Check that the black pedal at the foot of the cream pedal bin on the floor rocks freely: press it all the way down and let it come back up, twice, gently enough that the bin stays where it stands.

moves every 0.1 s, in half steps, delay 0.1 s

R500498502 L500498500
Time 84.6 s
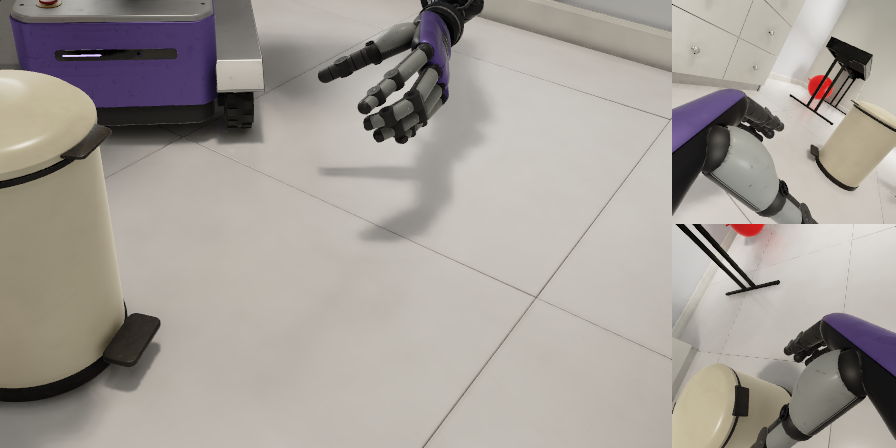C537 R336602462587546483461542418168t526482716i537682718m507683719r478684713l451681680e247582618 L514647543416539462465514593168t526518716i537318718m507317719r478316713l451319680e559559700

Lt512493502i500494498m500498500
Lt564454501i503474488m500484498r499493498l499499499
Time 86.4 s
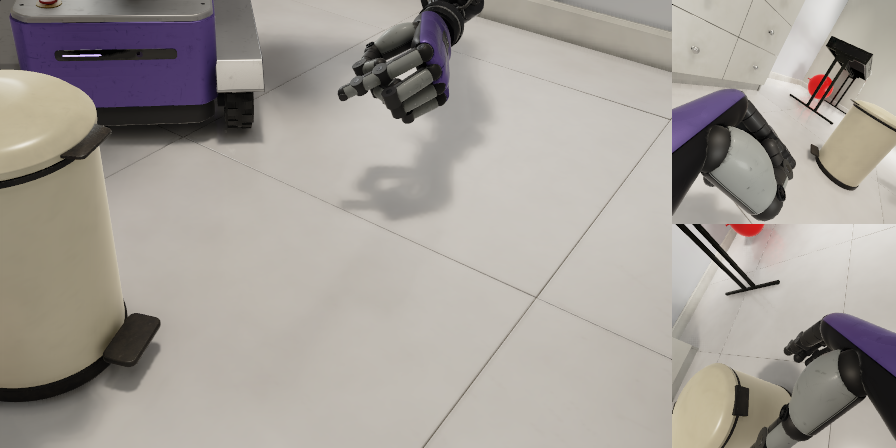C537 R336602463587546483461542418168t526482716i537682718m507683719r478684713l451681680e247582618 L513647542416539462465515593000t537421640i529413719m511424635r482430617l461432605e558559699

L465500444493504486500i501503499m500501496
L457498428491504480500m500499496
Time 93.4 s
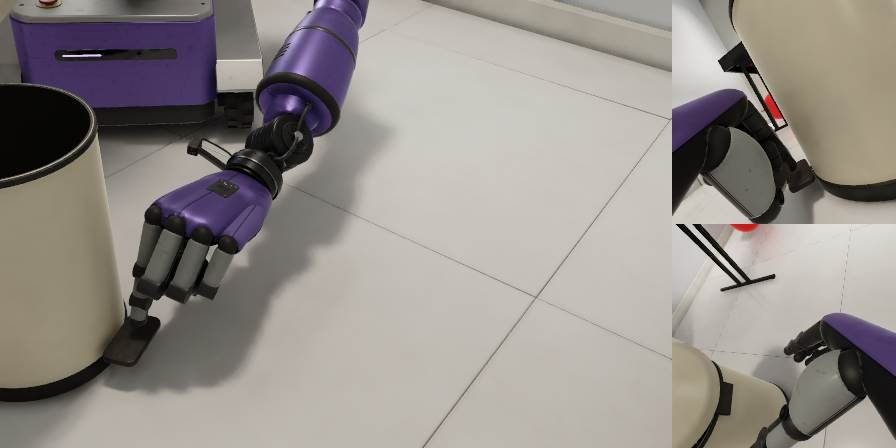C537 R336617462587546483461542418168t526481716i537682718m507683719r478684713l451681680e252599619 L443684438463575446525565572000t536423640i530416718m511423630r483430616l461432605e514601604

hold
L500498502
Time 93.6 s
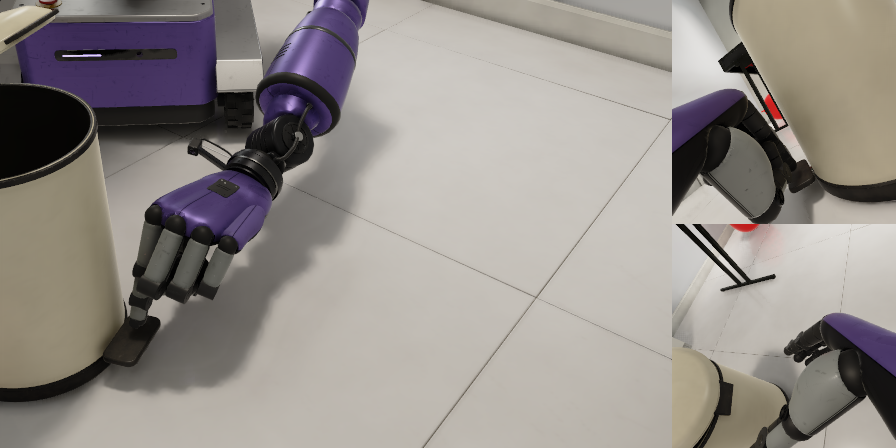C537 R336617462587547483461542418168t526481716i537682718m507683719r478684713l451681680e252599619 L443684438463575446525565572000t536423640i530416718m511423630r483430616l461432605e514601604

hold
hold
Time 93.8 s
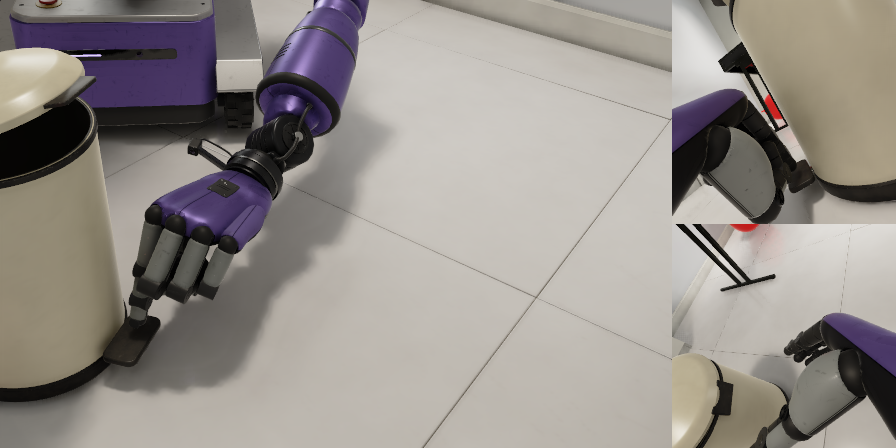C537 R336617462587546483461542418168t526481716i537682718m507683719r478684713l451681680e252599619 L443683438463575446525565572000t536423640i530416718m511423630r483430616l461432605e514601604

hold
hold
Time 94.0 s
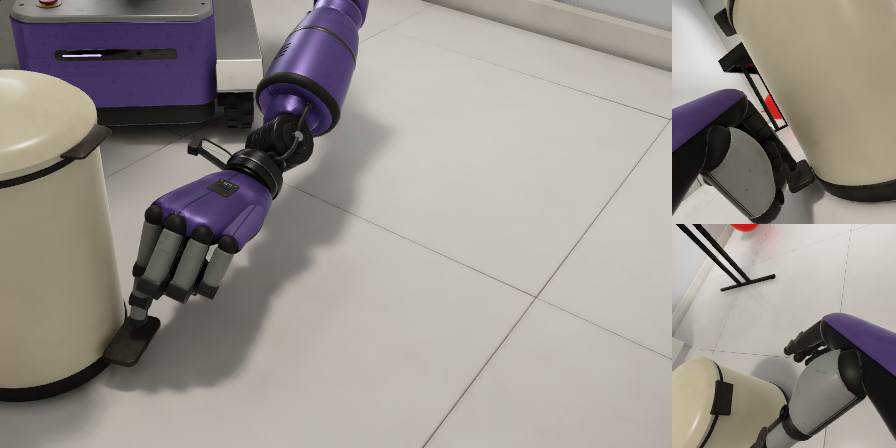C537 R336617462587546483461542418168t526481716i537682718m507683719r478684713l451681680e252599619 L443684438463575446525565572000t536423640i530416718m511423630r483430616l461432605e514601604

L500510502
L500524502
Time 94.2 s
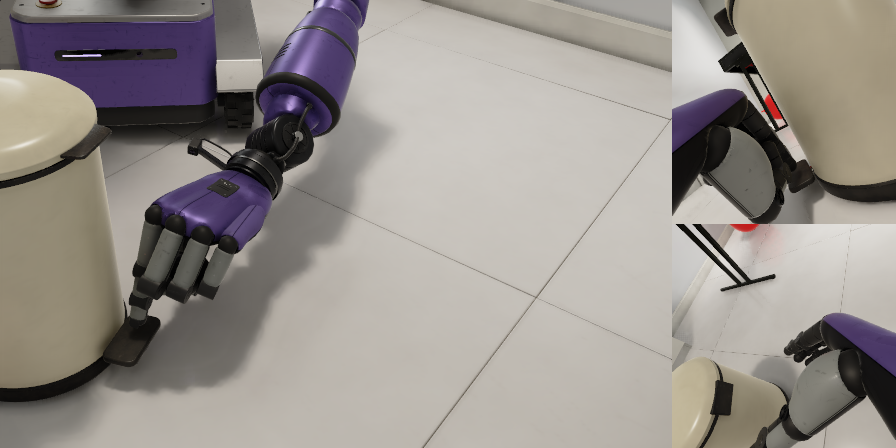C537 R336617462587546483461542418168t526481716i537682718m507683719r478684713l451681680e252599619 L443684438463575446525564572000t536423640i530416718m511423630r483430616l461432605e513601604

L500534502
L500534502
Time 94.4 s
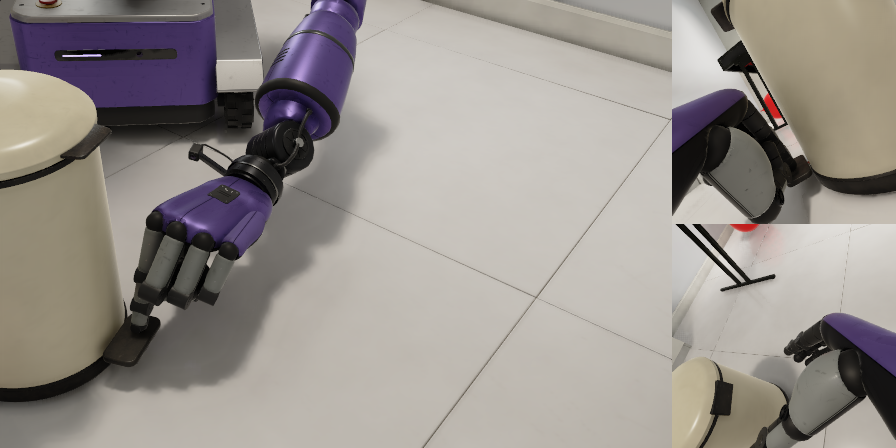C537 R336617462587547483461542418168t526481716i537682718m507683719r478684713l451681680e252599619 L443687438462575445525565572000t536423640i530417718m511423630r483430616l461432605e511601603

L500540504
L500552504i499500500
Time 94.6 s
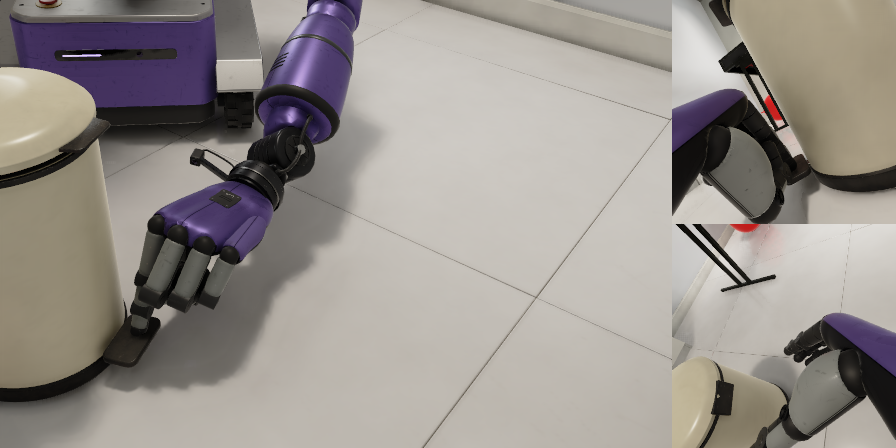C537 R336617463587547483461542418168t526481716i537682718m507683719r478684713l451681680e252599619 L443689438461574445525566571000t536423640i530416718m511423630r483430616l461432605e509601602

L500554502
L500550502
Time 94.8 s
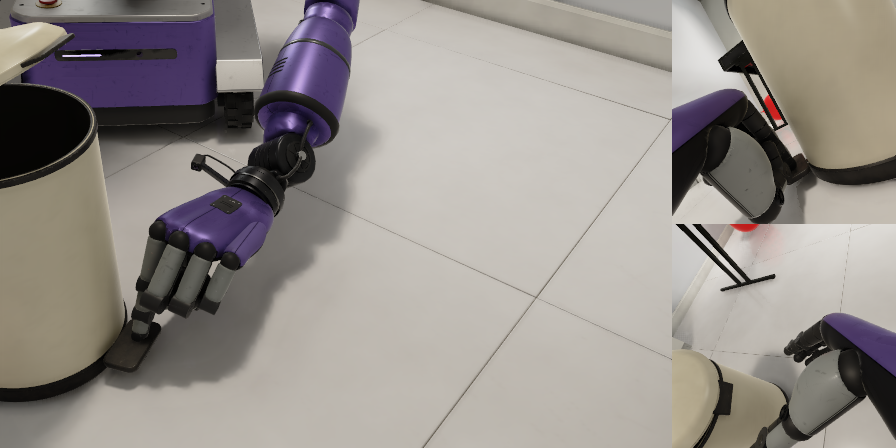C537 R336617463587547483461542418168t526481716i537682718m507683719r478684713l451681680e252599619 L443692438461574445525566571000t536423640i530415718m511423630r483430616l461432605e507601601

L500538500
hold
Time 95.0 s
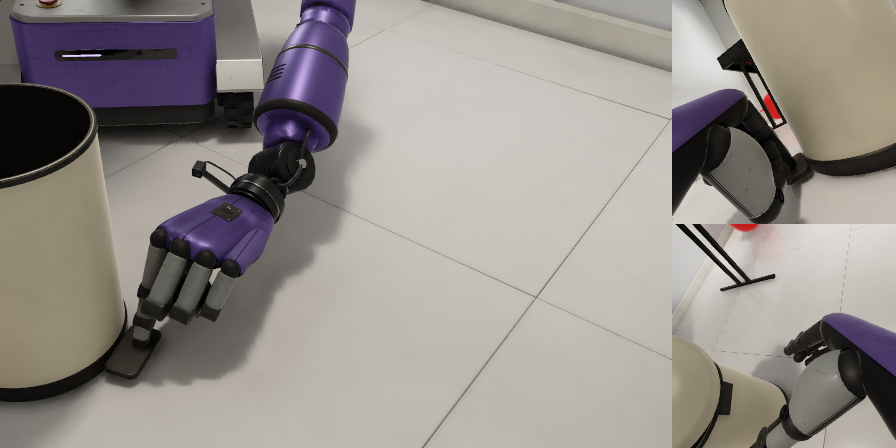C537 R336618463587547483461542418168t526481716i537682718m507683719r478684713l451681680e252600619 L443695438461574445524566571000t536423640i530415718m511423630r483430616l461432605e505601600

Li500502499
hold
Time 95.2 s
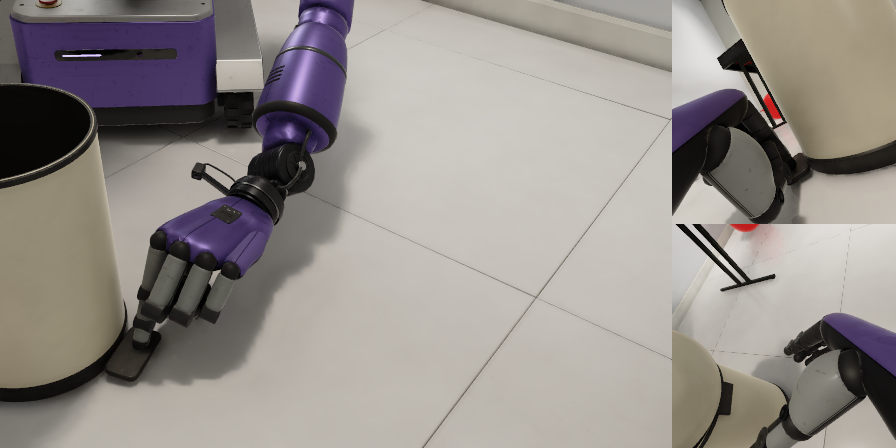C537 R336617463587546483461542418168t526481716i537682718m507683719r478684713l451681680e252599619 L443695438461574445524565572000t536423640i530415718m511423630r483430616l461432605e505601600

hold
Li499500500
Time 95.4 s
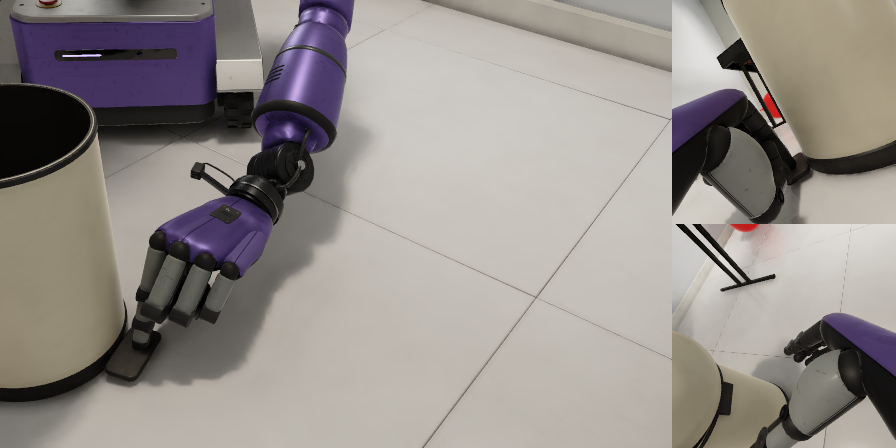C537 R336617463587546483461542418168t526481716i537682718m507683719r478684713l451681680e252599619 L443695438462574445524565572000t536423640i530415718m511423630r483430616l461432605e505601600

L502510502i500499501
L502494500
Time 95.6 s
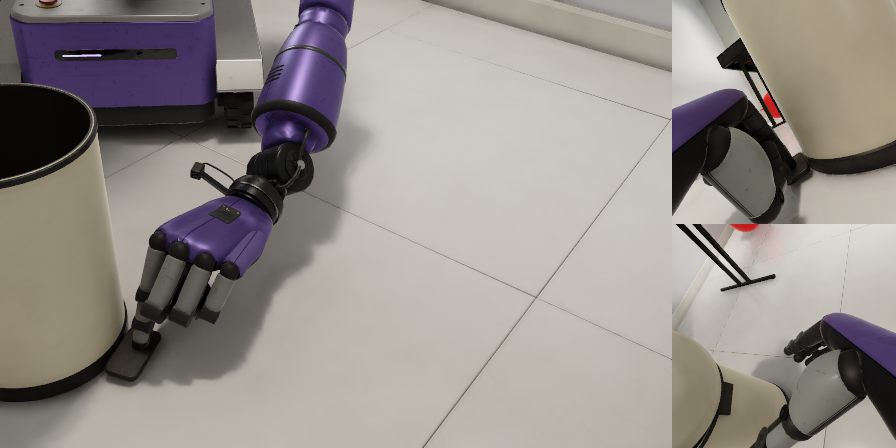C537 R336617463587546483461542418168t526481716i537682718m507683719r478684713l451681680e252599619 L443695438462575446525565572000t536423640i530414719m511423630r483430616l461432605e505601600

L500476498i501504499
L500456496
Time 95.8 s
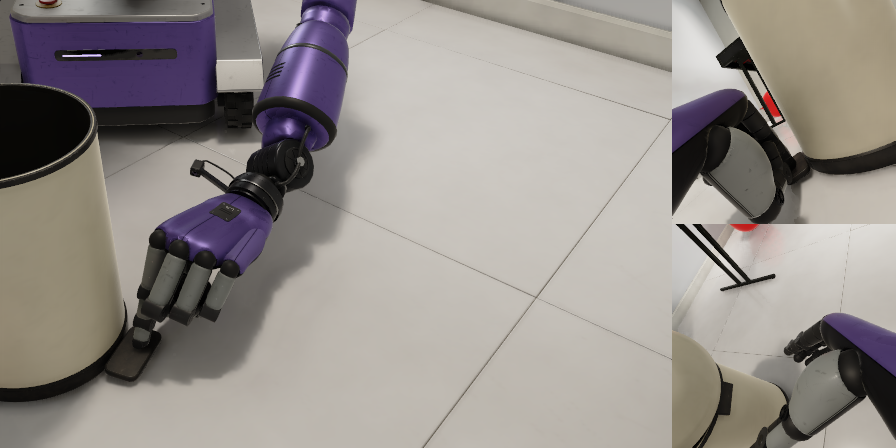C537 R336618462587546483461542418168t526481716i537682718m507683719r478684713l451681680e252600619 L443693438463575446525564572000t536423640i530415718m511423630r483430616l461432605e507602601

L502442500i500504499
L508438506
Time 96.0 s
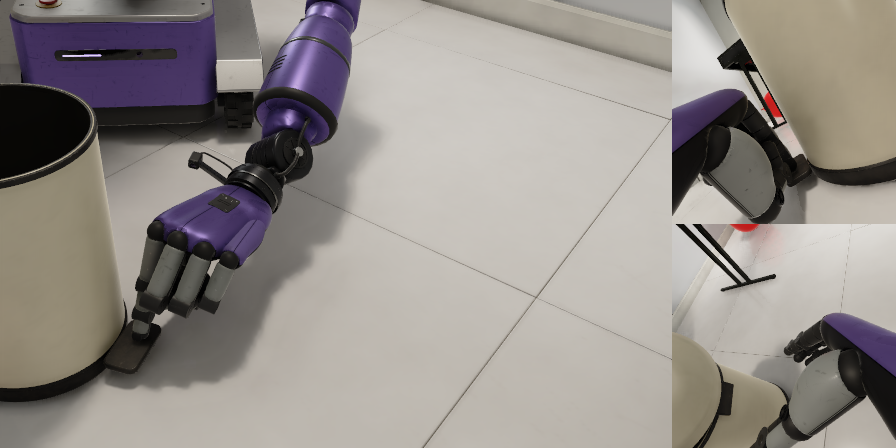C537 R336617462587546483461542418168t526481716i537682718m507683719r478684713l451681680e252599619 L443685438463576446525564573000t536423640i530418717m511423630r483430616l461432605e512601603

L519436513i499500500
L537432520i499497501
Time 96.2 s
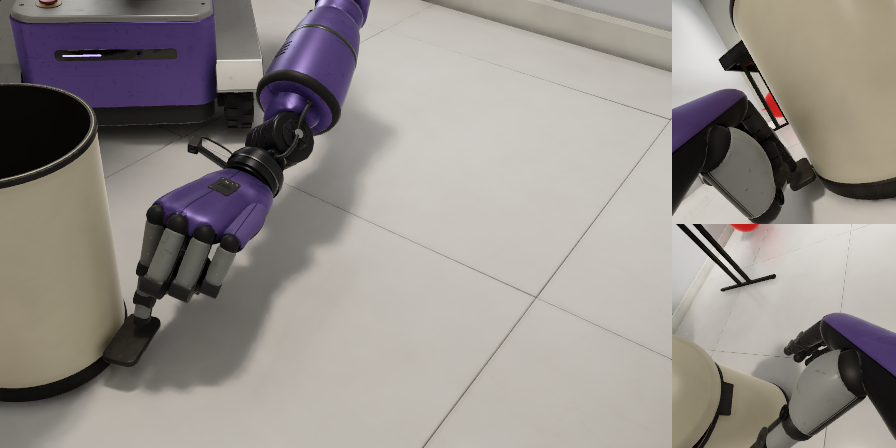C537 R336617462587546483461542418168t526481716i537682718m507683719r478684713l451681680e252599619 L445680439464576446525564573000t536423640i531419717m511423630r483430616l461432605e519600606

L553432529
L566436537
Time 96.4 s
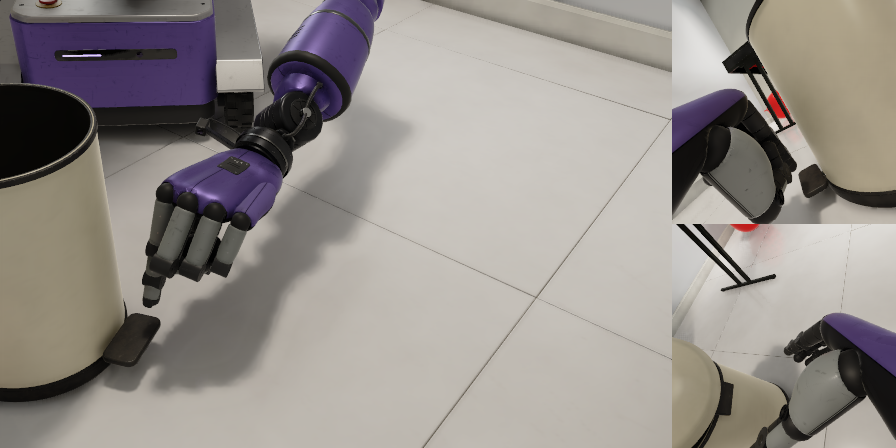C537 R337617462587546483461542418168t526481716i537682718m507683719r478684713l451681680e252599619 L452671443465576446525564573000t536423640i530416718m511423630r483430616l461432605e528598611

L572446540
L574456540
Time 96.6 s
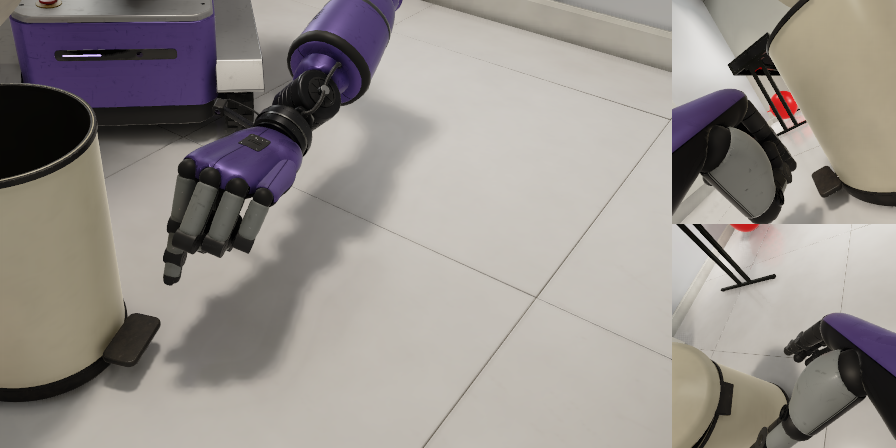C537 R337617462587546483461542418168t526481716i537682718m507683719r478684713l451681680e252599619 L458666446465576445525564573000t536423640i530416718m511423630r483430616l461432605e538595615

L568464537
L557472531
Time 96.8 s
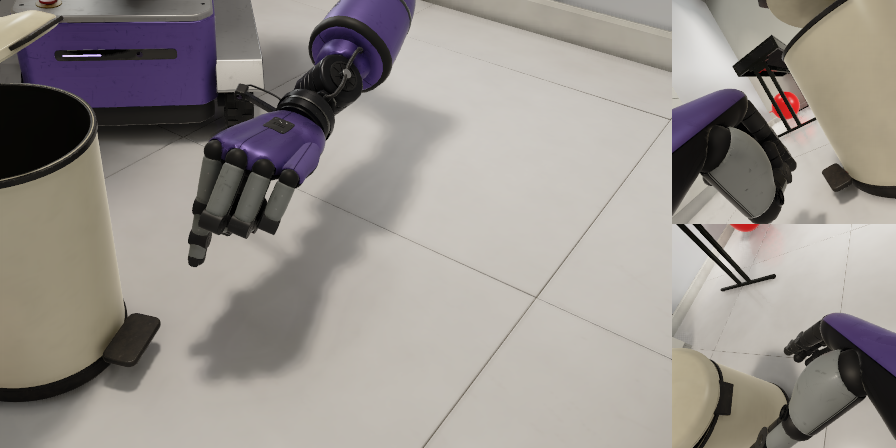C537 R337617462587546483461542418168t526481716i537682718m507683719r478684713l451681680e252599619 L466662451464576445525564573000t536423640i530416718m511423630r483430616l461432605e546592620

L539482522
L519492511
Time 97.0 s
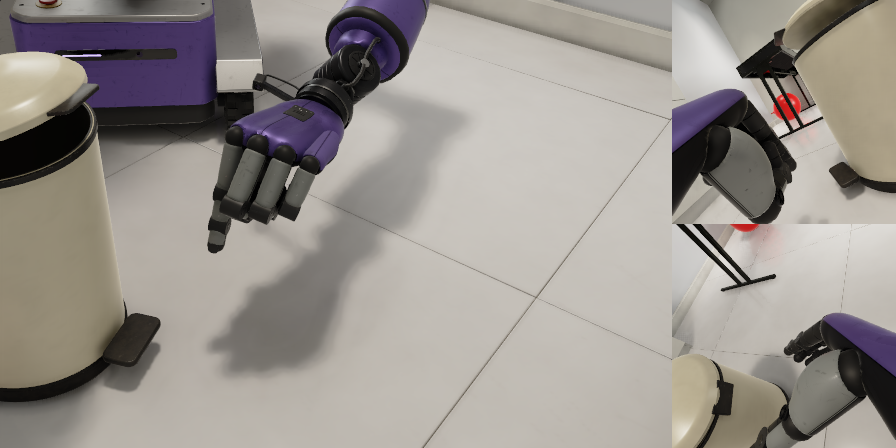C537 R336617462587546483461542418168t526481716i537682718m507683719r478684713l451681680e252599619 L471660453463575445525564572000t536423640i530416718m511423630r483430616l461432605e551590622

hold
hold
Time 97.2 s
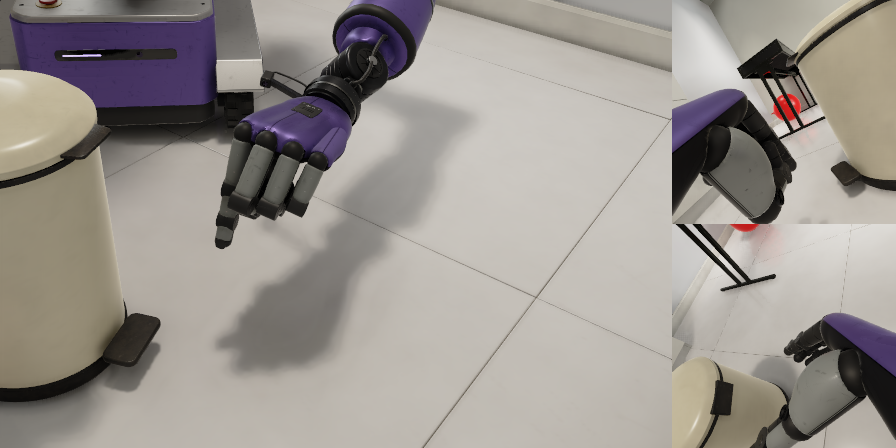C537 R336617462587546483461542418168t526481716i537682718m507683719r478684713l451681680e252599619 L471660453463575446525565572000t536423640i530416718m511423630r483430616l461432605e551589622

hold
hold
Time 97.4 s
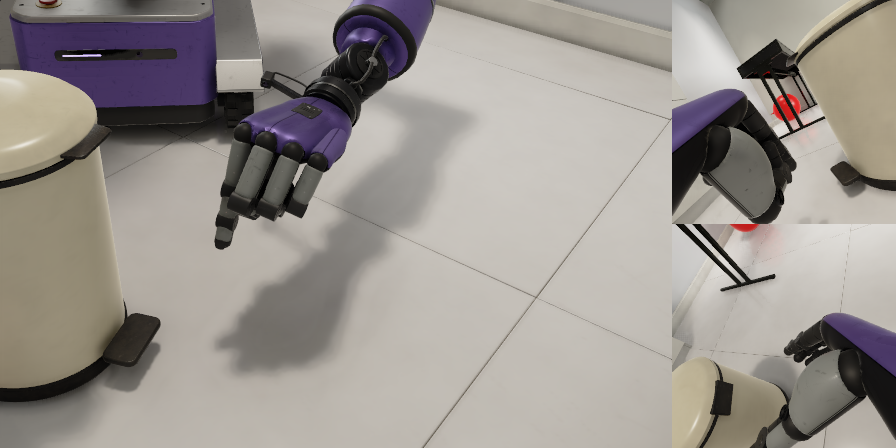C537 R336617462587547483461542418168t526481716i537682718m507683719r478684713l451681680e252599619 L471660453463575446525565572000t536423640i530416718m511423630r483430616l461432605e551589622

hold
hold
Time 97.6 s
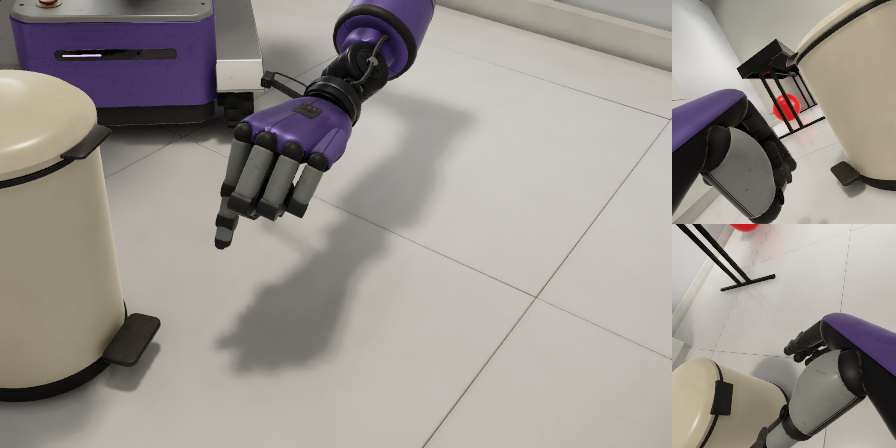C537 R336617462587547483461542418168t526481716i537682718m507683719r478684713l451681680e252599619 L471660453463575446525564572000t536423640i530416718m511423630r483430616l461432605e551589622

hold
hold
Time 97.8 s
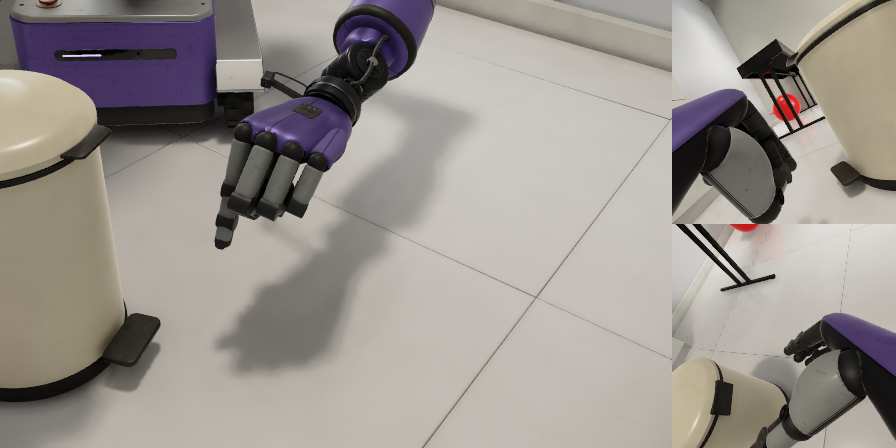C537 R336617462587547483461542418168t526481716i537682718m507683719r478684713l451681680e252599619 L471660453463575446525564572000t536423640i530416718m511423630r483430616l461432605e551589622

hold
hold
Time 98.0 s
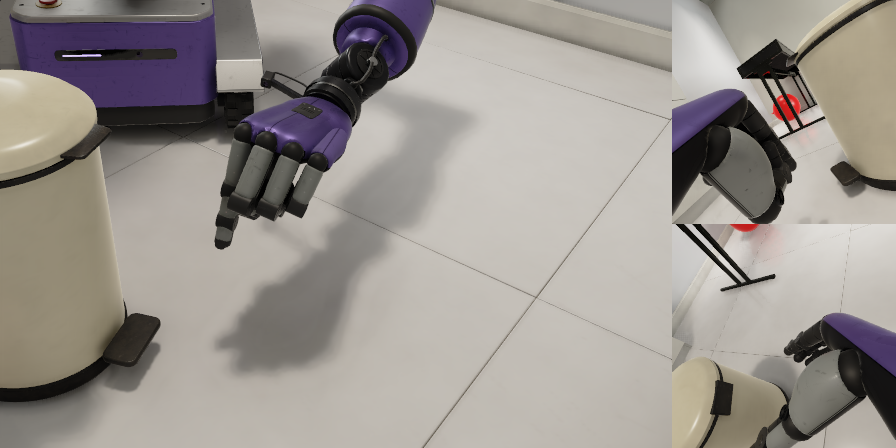C537 R336617462587547483461542418168t526481716i537682718m507683719r478684713l451681680e252599619 L471660453463575446525564572000t536423640i530416718m511423630r483430616l461432605e551589622

hold
hold
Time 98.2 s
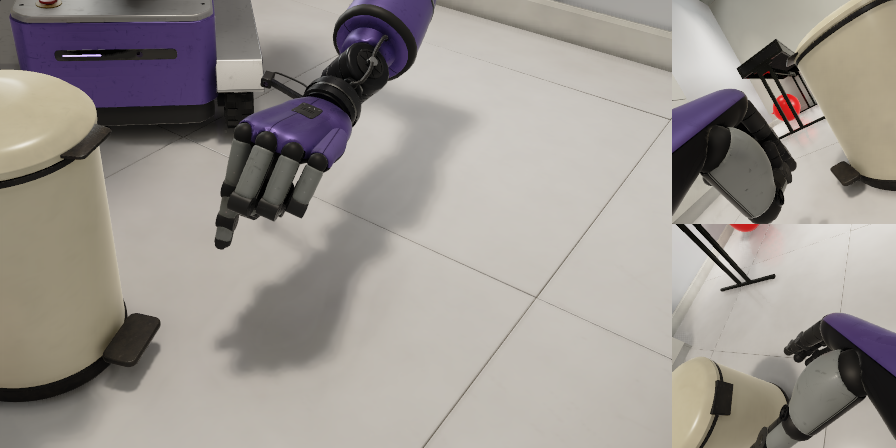C537 R336617462587547483461542418168t526481716i537682718m507683719r478684713l451681680e252599619 L471660453463575446525564572000t536423640i530416718m511423630r483430616l461432605e551589622

hold
L500498502
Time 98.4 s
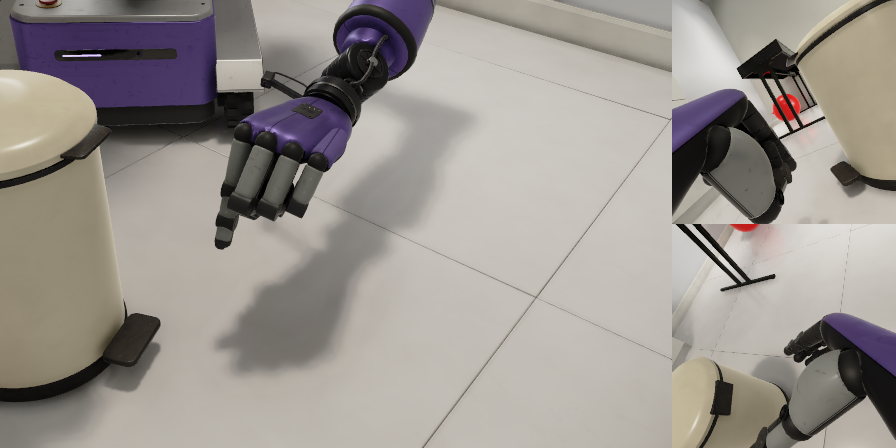C537 R336617462587547483461542418168t526481716i537682718m507683719r478684713l451681680e252599619 L471660453463575446525564572000t536423640i530416718m511423630r483430616l461432605e551589622

hold
hold
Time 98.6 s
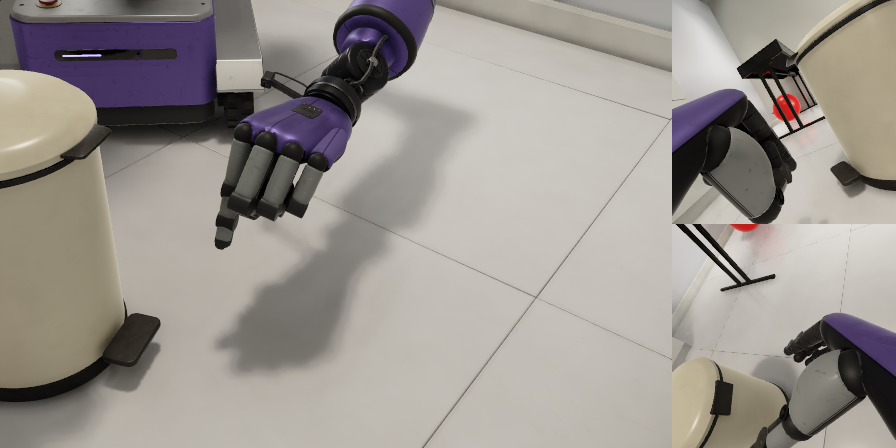C537 R336617462587547483461542418168t526481716i537682718m507683719r478684713l451681680e252599619 L471660454463575446525564572000t536423640i530416718m511423630r483430616l461432605e551589622

done
